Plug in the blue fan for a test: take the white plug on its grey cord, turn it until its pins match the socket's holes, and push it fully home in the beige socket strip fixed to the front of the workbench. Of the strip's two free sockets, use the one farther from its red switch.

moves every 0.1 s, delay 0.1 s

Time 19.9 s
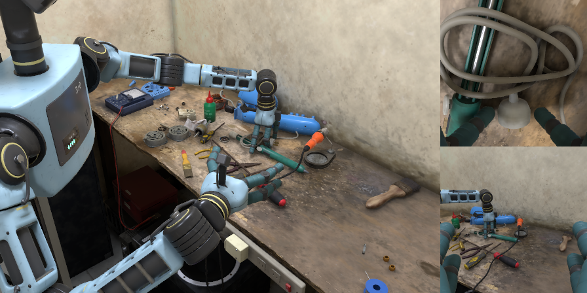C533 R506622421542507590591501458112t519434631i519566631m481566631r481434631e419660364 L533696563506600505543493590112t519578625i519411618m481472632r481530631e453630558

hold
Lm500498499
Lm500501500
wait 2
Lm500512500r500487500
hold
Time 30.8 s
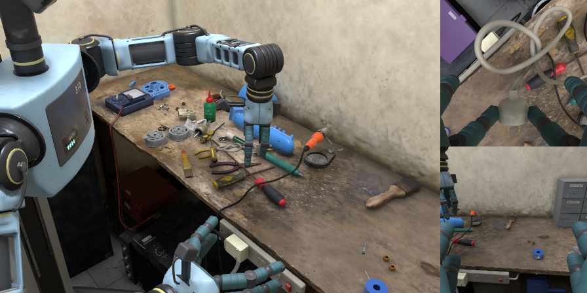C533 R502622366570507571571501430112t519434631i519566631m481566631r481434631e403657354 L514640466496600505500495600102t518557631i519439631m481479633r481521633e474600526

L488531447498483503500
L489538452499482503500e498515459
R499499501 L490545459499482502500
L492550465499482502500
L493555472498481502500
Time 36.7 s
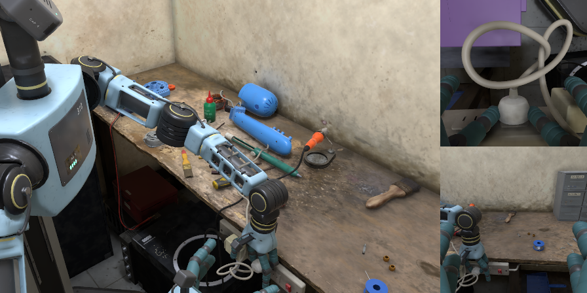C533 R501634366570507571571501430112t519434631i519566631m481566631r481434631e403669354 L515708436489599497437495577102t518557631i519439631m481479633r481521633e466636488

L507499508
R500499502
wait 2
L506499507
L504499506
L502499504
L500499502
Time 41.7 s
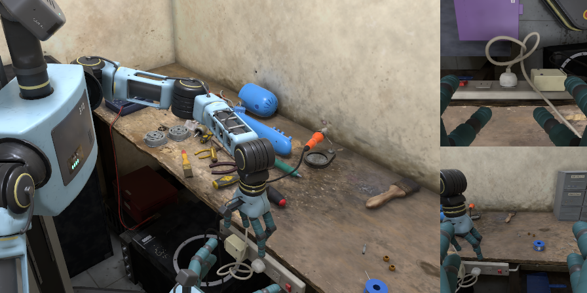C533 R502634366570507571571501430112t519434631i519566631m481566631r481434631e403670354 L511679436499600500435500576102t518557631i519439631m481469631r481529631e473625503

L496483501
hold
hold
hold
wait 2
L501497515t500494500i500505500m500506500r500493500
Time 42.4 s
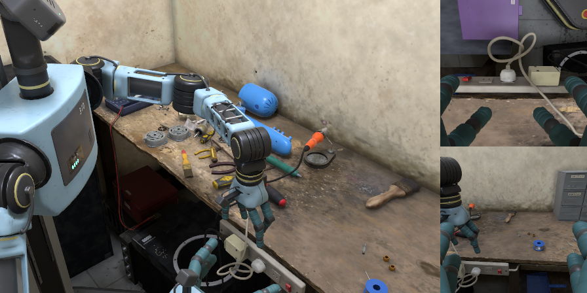C533 R502634366570507571571501430112t519434631i519566631m481566631r481434631e403670354 L510673436500600500435500576102t518557631i519439631m481469631r481529631e474622504

L504494530500499500500t500488500i500511500m500512500r500487500
L507491547500498500500t500488500i500511500m500512500r500487500e504497540
L508489557500497500500t500488500i500510500m500512500r500494500e502494548
L509488563t500488500i500510500m500505500r500495500
L509488565501497500500t500488500i500511500m500505500
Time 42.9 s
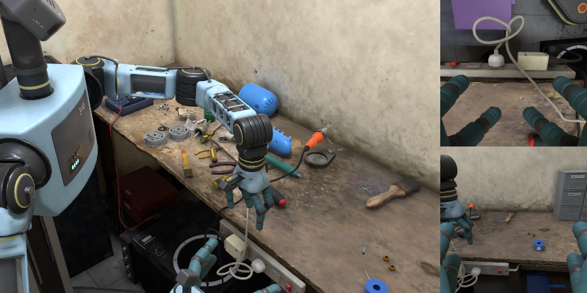C533 R502634366570507571571501430112t519434631i519566631m481566631r481434631e403670354 L512671449501600499434501575078t518544631i519450632m481481631r481517631e475621517

L510489566t500488500i500510500
L511491566501497501500t500488500i500511500
L512494566t500488500i500511500
L514497566t500488500i500511500
L515500566t500489500i500512500e484497537
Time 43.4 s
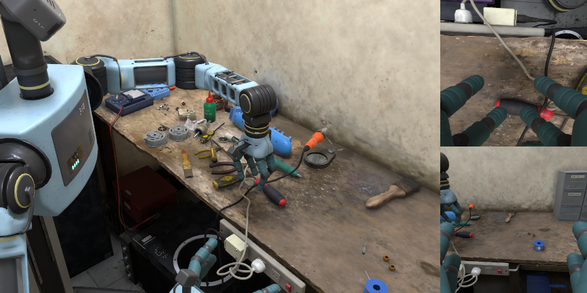C533 R502634366570507571571501430112t519434631i519566631m481566631r481434631e403670354 L516667477500600500431500573044t518525631i519465632m481485631r481515631e471621538

L516503565t500495500i500513500
L516505565t500496500i500513500
L517506563t500497499i500505498m500505498r500495498
L516507559t500490496i500512495m500514494r500485494
L515506554t500499500i500504500m500499500r500501500
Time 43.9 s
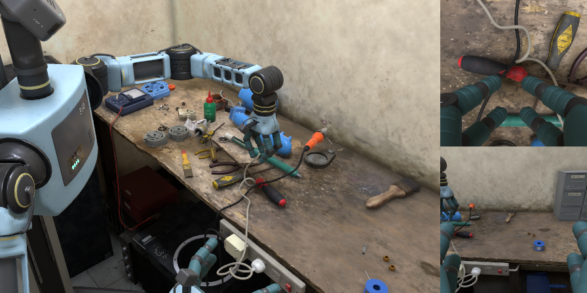C533 R502634366570507571571501430112t519434631i519566631m481566631r481434631e403670354 L523668504500600500431500573017t518515631i519481631m481486631r481514631e464620552

L512505545t500502501
L509504535
L505502521
L502501510
hold
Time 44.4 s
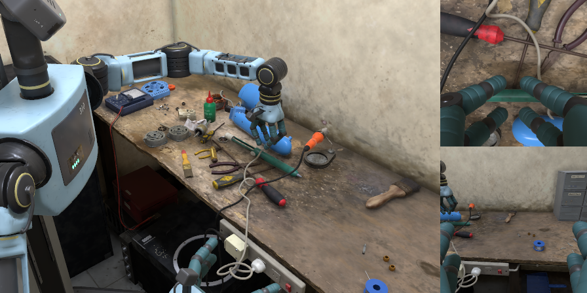C533 R502634366570507571571501430112t519434631i519566631m481566631r481434631e403670354 L528671522500600500431500573012t518514631i519485631m481486631r481514631e460621557

hold
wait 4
L500500500
hold
hold
L499499500
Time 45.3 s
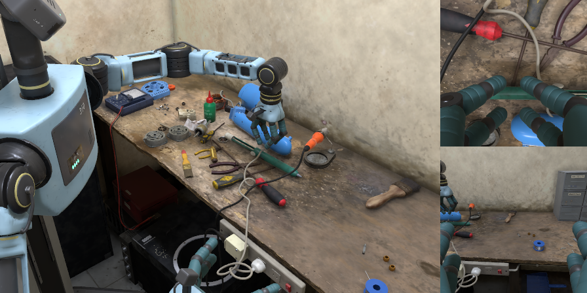C533 R502634366570507571571501430112t519434631i519566631m481566631r481434631e403670354 L529671523500600500431500573012t518514631i519485631m481486631r481514631e460621557

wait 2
L501508499
L503517498500499499500
L505527497e505507493
L507531496e506507491
L507535496
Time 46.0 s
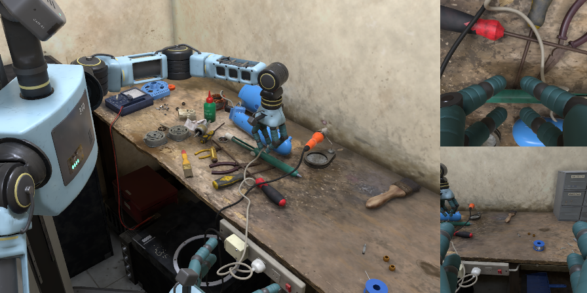C533 R502634366570507571571501430112t519434631i519566631m481566631r481434631e403670354 L530675522500600500431500572012t518514631i519485631m481486631r481514631e461623556

L506536496
L504533497
L503530498
L501524500
L500519500
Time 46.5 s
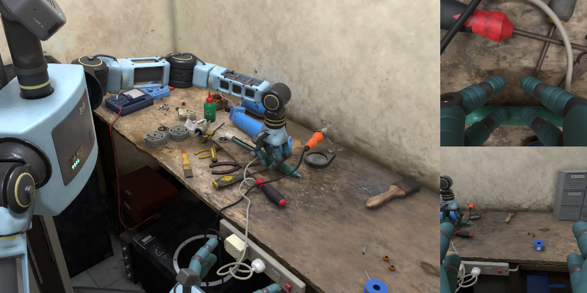C533 R502634366570507571571501430112t519434631i519566631m481566631r481434631e403670354 L533690521500600500430500572012t518514631i519485631m481486631r481514631e463627552

L501511502
L503505503
L505500505
L505499506
L505499506
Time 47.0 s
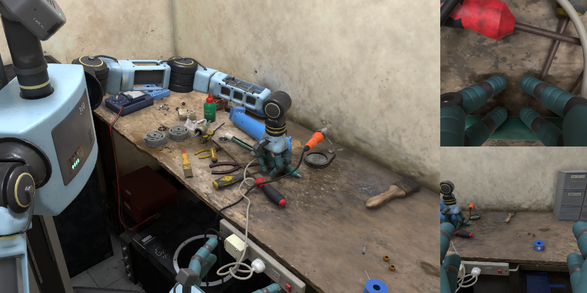C533 R502634366570507571571501430112t519434631i519566631m481566631r481434631e403670354 L534695522500600500430500572012t518514631i519485631m481486631r481514631e464630551

L505499506
L505499506
L505499507
L504500506
L504500505
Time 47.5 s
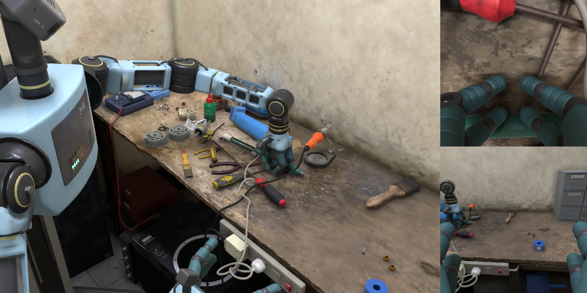C533 R502634366570507571571501430112t519434631i519566631m481566631r481434631e403670354 L537695524500600500430500572012t518514631i519485631m481485631r481514631e464629549

hold
hold
hold
hold
L497490500
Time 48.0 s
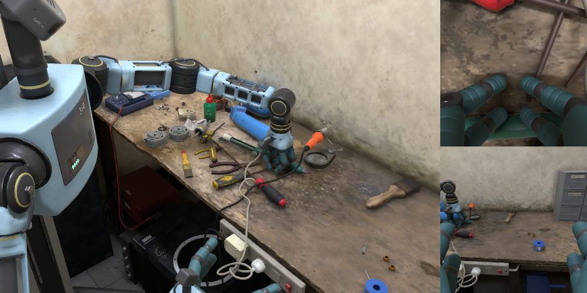C533 R502634366570507571571501430112t519434631i519566631m481566631r481434631e403670354 L538695525501600500430500572012t518514631i519485631m481485631r481514631e465630548

L496480499
L493465498
L492455498
L489447498
L487444497e495477511
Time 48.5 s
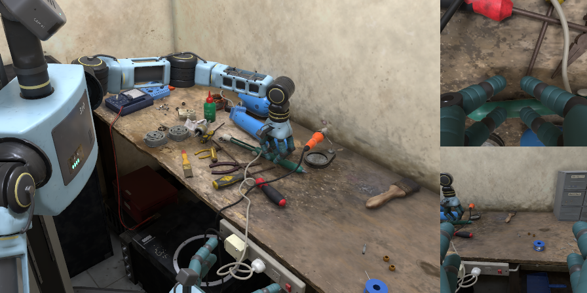C533 R502634366570507571571501430112t519434631i519566631m481566631r481434631e403670354 L536684525501600500431500572012t518514631i519485631m481486631r481514631e464626551

L480445494
L474448491
L469454488
L468460486499500501500
L471468487
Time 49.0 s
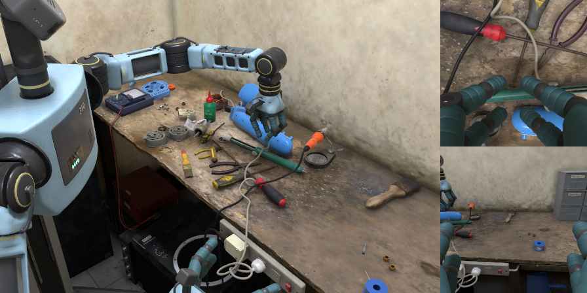C533 R502634366570507571571501430112t519434631i519566631m481566631r481434631e403670354 L527661521502600500431501572012t518514631i519485631m481486631r481514631e460618558

L476474489
L484484493
hold
hold
hold
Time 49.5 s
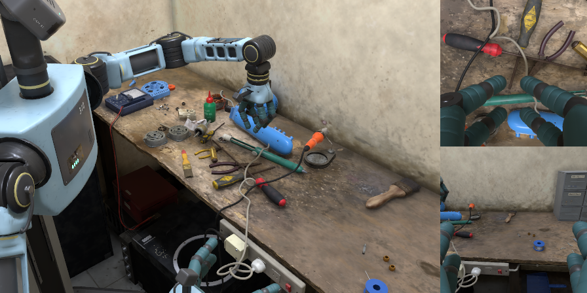C533 R502634366570507571571501430112t519434631i519566631m481566631r481434631e403670354 L519653517501600500430501572012t518514631i519485631m481485631r481514631e458615561

hold
Lt500512500i500488500m500488500r500512500
Lt500524500i500477500m500476500r500524500
Lt500534500i500467500m500466500r500534500
Lt500537500i500462499m500462500r500538499
Lt500527500i500468499m500468499r500532499
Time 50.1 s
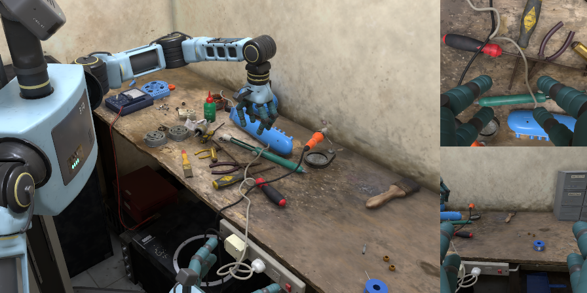C533 R502634366570507571571501430112t519434631i519566631m481566631r481434631e403670354 L519653517500600500431501572054t518536632i519466632m481466632r481534632e458615561

Lt500518499
Lm500490499
hold
hold
hold
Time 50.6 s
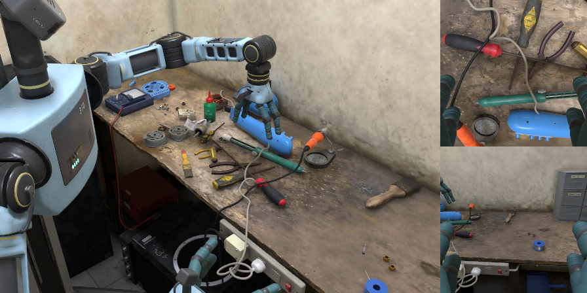C533 R502634366570507571571501430112t519434631i519566631m481566631r481434631e403670354 L519653517500600500431501572112t518566631i519434631m481434631r481566631e458615561

hold
hold
hold
hold
hold
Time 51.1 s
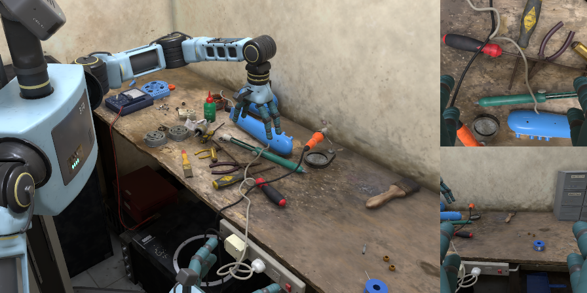C533 R502634366570507571571501430112t519434631i519566631m481566631r481434631e403670354 L519653517500600500431501572112t518566631i519434631m481434631r481566631e458615561

hold
hold
hold
hold
hold
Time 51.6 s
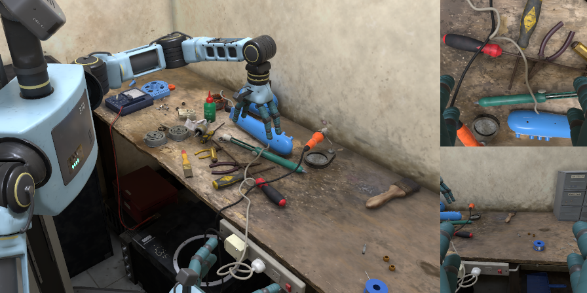C533 R502634366570507571571501430112t519434631i519566631m481566631r481434631e403670354 L519653517500600500431501572112t518566631i519434631m481434631r481566631e458615561

done
